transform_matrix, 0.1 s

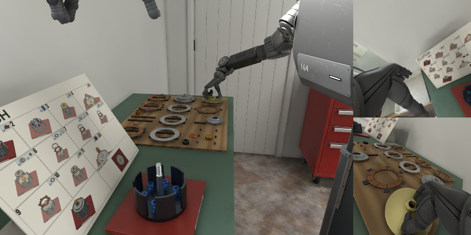R 244 -631 19, -4 35 -93, 99 13 0, 24, tips 14 14 90, 13 65 91, 5 37 62, -8 34 56, -18 33 50. L 538 222 420, 0 0 -100, -100 0 0, 81, tips 13 10 103, 18 -89 104, 3 -90 105, -11 -90 102, -24 -88 86. Base. Camera 477 526 410, -4 -92 -38, -100 5 -3
right matrix: -0.123 0.991 -0.045 0.244 0.926 0.131 0.354 -0.631 0.357 0.002 -0.934 0.019; gripper: 0.024; thumb: 0.014 0.014 0.090; index: 0.013 0.065 0.091; middle: 0.005 0.037 0.062; ring: -0.008 0.034 0.056; little: -0.018 0.033 0.050
left matrix: 0.001 -1.000 -0.001 0.538 -1.000 -0.001 0.001 0.222 -0.001 0.001 -1.000 0.420; gripper: 0.081; thumb: 0.013 0.010 0.103; index: 0.018 -0.089 0.104; middle: 0.003 -0.090 0.105; ring: -0.011 -0.090 0.102; little: -0.024 -0.088 0.086
base: 0.000 0.000 0.000

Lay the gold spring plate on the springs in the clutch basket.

right matrix: -0.122 0.991 -0.046 0.244 0.926 0.130 0.355 -0.631 0.358 0.001 -0.934 0.016; gripper: 0.020; thumb: 0.014 0.017 0.091; index: 0.013 0.061 0.092; middle: 0.005 0.037 0.063; ring: -0.008 0.034 0.055
left matrix: 0.001 -1.000 -0.002 0.538 -1.000 -0.001 -0.001 0.222 0.001 0.002 -1.000 0.420
